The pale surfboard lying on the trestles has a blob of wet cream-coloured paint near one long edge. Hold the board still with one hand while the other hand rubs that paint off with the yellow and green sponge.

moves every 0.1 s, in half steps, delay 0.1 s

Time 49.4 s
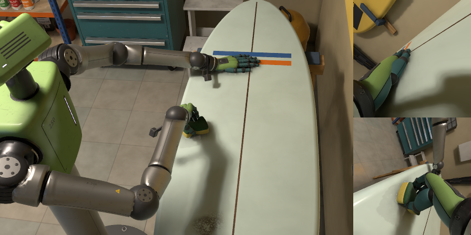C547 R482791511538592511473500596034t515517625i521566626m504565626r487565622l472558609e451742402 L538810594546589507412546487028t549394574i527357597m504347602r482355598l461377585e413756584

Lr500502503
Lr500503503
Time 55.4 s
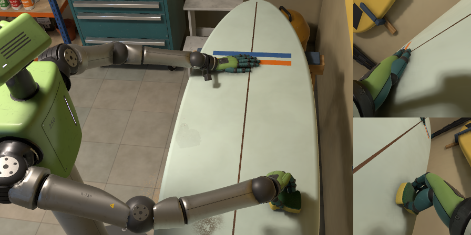C547 R552790430538592492521500598034t516516626i521566626m504565626r487564622l472558609e452734389 L538810594545589506412546487028t551395574i527356596m505347601r483355597l461377585e413756584

R500502500t499505500i500501500m500502500r500503500l499506501 L495518496t500500501
R500498500t499493500i500516501m500517501r500518501l498520502 L496512498
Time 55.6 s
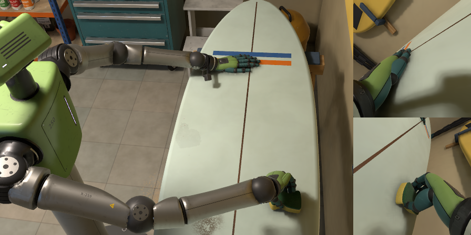C547 R552790430538592492521500598034t516516626i521566626m504565626r487564622l472559609e452734388 L538810594545589507412546487028t551395574i526356596m504346602r482355597l461377585e413756584

R503496501t499482499i500529499m500525500r500527501l499535498 L496496498i500503503
Rt500481498i500527498m500527498r500529499l501531495 L496476498
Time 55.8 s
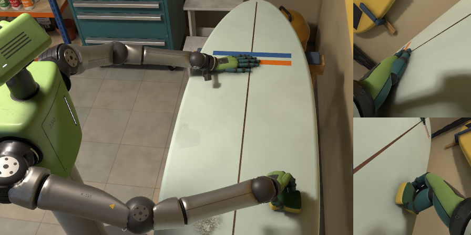C547 R552790430538592491521501598044t515513626i521573627m504572627r487571623l471566611e452734388 L538809594545589507412545487028t551395575i526356597m504347602r482356598l461377585e413756585

Rt500484498i500518498m500520497r500521497l501517495 L497460499t503501500r500503503
Rt500493499i500506499m500510498r500510498l501508496 L497450499t504501500i501499498m500501501r500498498
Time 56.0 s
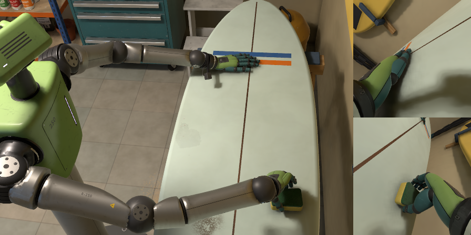C547 R552790430538592491521501598076t515500625i521593626m504590627r487591624l471591608e452734389 L537807594543590507411544487025t551395575i526359599m504350606r482358601l461377585e412754586

R500490500t500499500m500503500r500502499 L495450503i501498497m501496495r500496497
R498478501l501502499 L491452508m501495494
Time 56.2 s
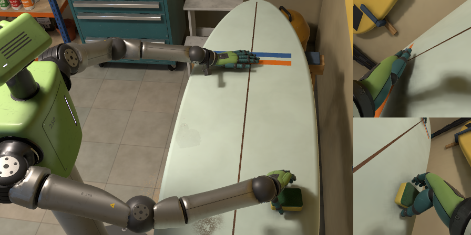C547 R552790430538592492521501598092t515493624i521600625m504600625r487601621l471597606e452734389 L537802594542590507411543487025t554396575i526359599m504352608r482359601l461377585e412751588

R497454499l500501500e501476476 L486454512t501500499i500498499r501499498
R496430498m500499500 L483456514m500498498r500499498
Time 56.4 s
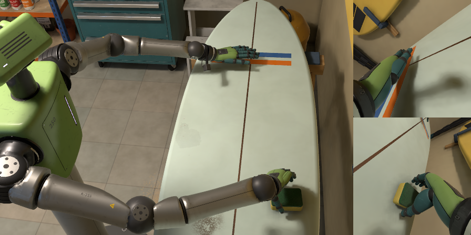C547 R552788430538592492521500598091t515494624i521599625m504600625r487600621l472599605e452733387 L536796595542590507411543487028t555396575i527357597m504349604r482355598l461377585e410748590

R487416492 L481456518r500500499
R474420486 L480460520i500500499
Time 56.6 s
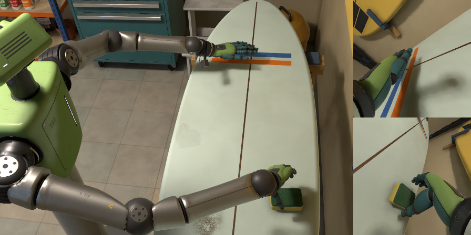C547 R552780430538592491521501598090t515494624i521599625m504600625r487600621l472600605e452729384 L534792596542590507411543487029t556396574i527356596m505347602r482355598l461377585e408745593

R464426478 L480462520i500499498
R459428474e479470432 L478462522i500500499
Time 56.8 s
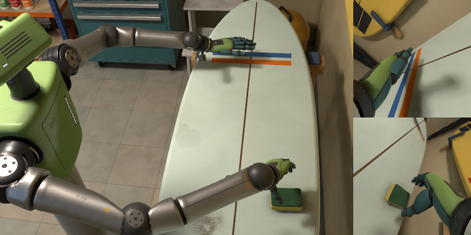C547 R549771428538592491521501598090t515494624i521599625m504599625r487600621l472600605e451726378 L532787598542590507411543487029t556396574i527356597m505347602r482355597l461377585e406741595

R464444478 L482468517i500501501
R477464487 L489478509i500501501
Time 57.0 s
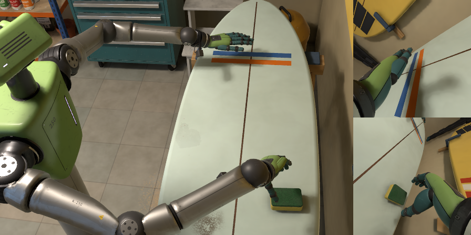C547 R545763425538592491521501598090t515494624i521599625m504599625r487600621l472600605e449723370 L530783601542590507411543487030t556396574i527356595m505347602r482355597l461377585e404736598

R488484493 L496492505
hold
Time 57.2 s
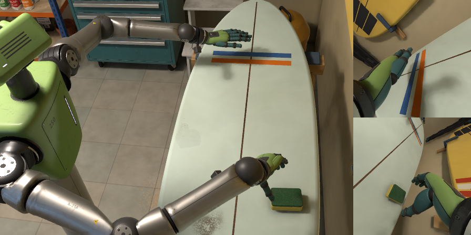C547 R542759424538592491521501598090t515494624i521599625m504599625r487600621l472600605e447721366 L528780602542590507411543487029t556396574i527357597m505347602r482355597l461377585e402733599

L498500501
hold
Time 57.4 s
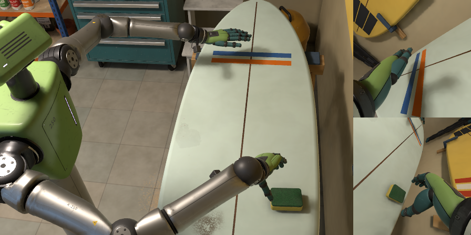C547 R541758423538592491521501598090t515494624i521599625m504599625r487600621l472600605e447721366 L528780602542590507411543487029t556396574i527357597m505347602r482355597l461377585e402733599

hold
hold
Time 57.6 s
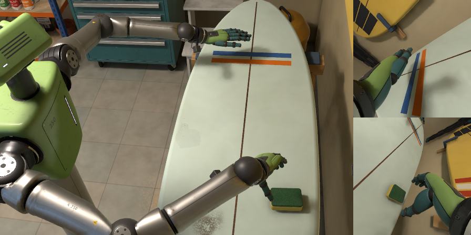C547 R541758423538592491521501598090t515494624i521599625m504599625r487600621l472600605e447721366 L528780602542590507411543487029t556396574i527357597m505347602r482355597l461377585e402733599

hold
hold
